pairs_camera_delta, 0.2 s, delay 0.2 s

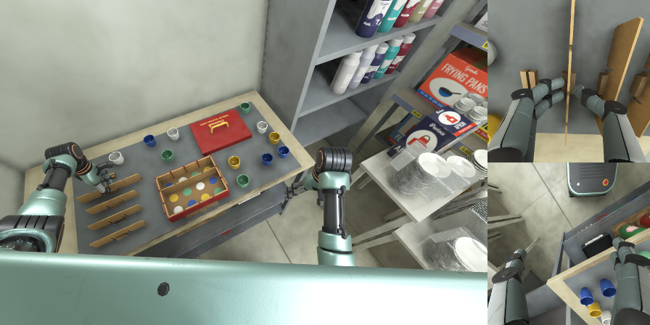R 230 117 711, 0 52 85, -100 -3 2, 126, tips 0 -75 146, 12 74 147, -12 74 147. L -564 99 828, 0 52 85, 46 76 -47, 13, tips 0 16 146, 12 -15 147, -12 -14 146. Base. Camera 1676, 0 -52 -85

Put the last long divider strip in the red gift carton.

R: position x=+0 y=+0 z=+0 thumb thumb_x=+0 thumb_y=+0 thumb_z=+0 index index_x=+0 index_y=+0 index_z=+0 middle middle_x=+0 middle_y=+0 middle_z=+0 | L: position x=+0 y=+0 z=+0 rotation rx=+0.1 ry=+0.0 rz=+0.0 grip=-10 thumb thumb_x=+0 thumb_y=-5 thumb_z=+0 index index_x=+0 index_y=+5 index_z=+0 middle middle_x=+0 middle_y=+5 middle_z=+0 | base forward=+0 left=+0 turn_left=+0.0
